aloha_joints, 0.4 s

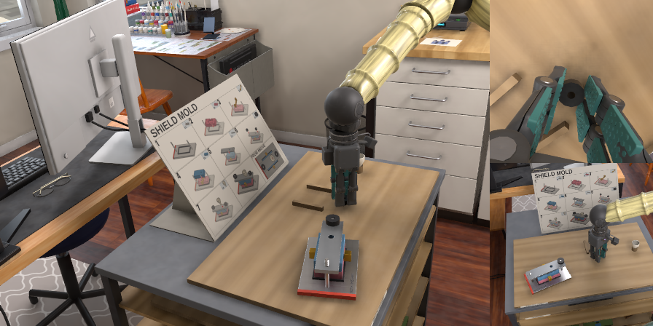R joints 117 15 64 106 -68 -67 40, 639 106 44, 0 0 -100, -64 77 0, 25. Torso joints 433. Camera 176 1083 698, 55 -70 -46, -81 -58 -9
[2.050, 0.270, 1.117, 1.856, -1.179, -1.166, 0.700, 0.22, 0.433]

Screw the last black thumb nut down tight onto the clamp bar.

[2.036, 0.261, 1.234, 1.830, -1.168, -1.274, 0.182, 0.00, 0.431]
